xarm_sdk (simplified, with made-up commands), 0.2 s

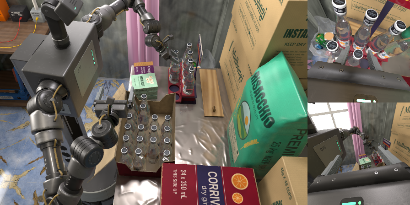R 328 -158 552, -11 99 -7, 99 12 11, 110. L 498 460 217, 70 19 -68, 26 -96 0, 54. Base. Camera 585 -768 1279, -11 62 -78, 98 20 1
right.set_servo_cartesian([327.7, -158.2, 552.0, 123.1, -82.6, 153.5])
right.set_gripper_position(850)
left.set_servo_cartesian([497.6, 460.0, 216.6, 179.7, -46.9, 15.5])
left.set_gripper_position(415)
base.move(0.0, 0.0, 0.0)

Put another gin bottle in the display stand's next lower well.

right.set_servo_cartesian([327.7, -158.7, 552.1, 122.9, -82.6, 153.6])
left.set_servo_cartesian([507.0, 434.7, 254.6, 180.0, -46.8, 9.5])
